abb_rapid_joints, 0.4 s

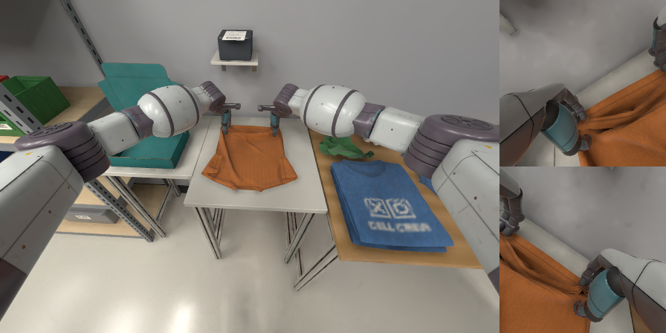R joints 104 28 -89 70 49 -56 57, 961 -121 28, 1 0 -100, 100 -4 1, 34, tips 22 31 153, 30 85 155, 6 85 155. L joints 101 26 -83 64 50 -55 46, 982 117 26, 0 0 -100, -100 4 0, 34, tips 22 -31 153, 30 -85 154, 6 -85 154. Torso joints 432. Base. Head 0 48. Camera 217 0 584, 67 0 -74, 0 -100 0
T_ROB_R: MoveAbsJ [103.7,28.2,-89.0,70.1,49.0,-56.4,57.1], vmax, fine, tool0;
T_ROB_R: g_MoveTo 34.1;
T_ROB_R: Set_thumb [21.6,30.7,153.3];
T_ROB_R: Set_index [29.8,85.2,154.6];
T_ROB_R: Set_middle [5.6,85.1,154.6];
T_ROB_L: MoveAbsJ [100.8,25.8,-82.6,64.4,50.4,-54.8,45.7], vmax, fine, tool0;
T_ROB_L: g_MoveTo 33.7;
T_ROB_L: Set_thumb [21.8,-30.9,153.1];
T_ROB_L: Set_index [29.8,-84.9,154.4];
T_ROB_L: Set_middle [5.9,-85.0,154.3];
Set_torso [432.2];
Set_base [0.0,0.0,0.0];
Set_head [0.0,48.1];

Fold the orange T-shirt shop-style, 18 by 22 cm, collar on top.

T_ROB_R: MoveAbsJ [103.3,28.0,-89.0,69.7,48.7,-55.9,57.1], vmax, fine, tool0;
T_ROB_R: Set_thumb [21.5,30.8,153.3];
T_ROB_R: Set_index [29.8,85.8,154.7];
T_ROB_R: Set_middle [5.6,85.3,154.6];
T_ROB_L: MoveAbsJ [100.4,25.6,-82.6,64.0,50.1,-54.4,45.7], vmax, fine, tool0;
T_ROB_L: Set_thumb [21.7,-31.0,153.1];
T_ROB_L: Set_index [29.8,-84.8,154.4];
T_ROB_L: Set_middle [5.9,-84.9,154.3];
Set_base [0.0,0.2,0.0];
